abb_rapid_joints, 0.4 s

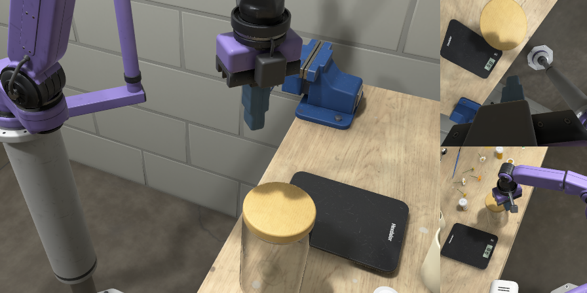R joints -20 -27 18 82 0 81 47, 386 328 273, -1 0 -100, 0 -100 0, 0. Camera 853 107 664, -71 26 -65, 34 94 0
MoveAbsJ [-20.2,-27.0,18.1,81.7,0.2,80.6,47.1], vmax, fine, tool0;
g_MoveTo 0.0;

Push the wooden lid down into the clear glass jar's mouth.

MoveAbsJ [-18.9,-22.1,29.5,69.5,0.0,80.8,40.9], vmax, fine, tool0;
g_MoveTo 0.5;
